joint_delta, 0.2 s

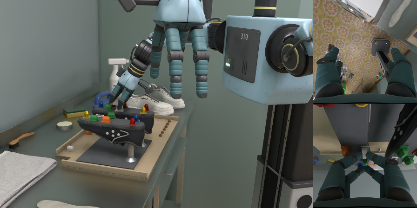R joints 83 68 -95 133 50 -86 6, 449 -263 1083, 44 -23 -87, 46 89 0, 4, tips 18 -11 130, 19 10 130, -19 5 128, -19 -5 128. L joints -11 128 20 94 -53 93 -75, 430 389 1311, 0 0 -100, 0 -100 0, 112, tips 19 66 131, 19 -66 131, -19 -66 131, -19 66 131. Torso joints 845. Base. Camera 574 853 1413, -23 -93 -28, -97 23 3

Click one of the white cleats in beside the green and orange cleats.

R505503505504508495496496t500515493i500474484m500481488r500519488 L502500500501500501501500 B500500500
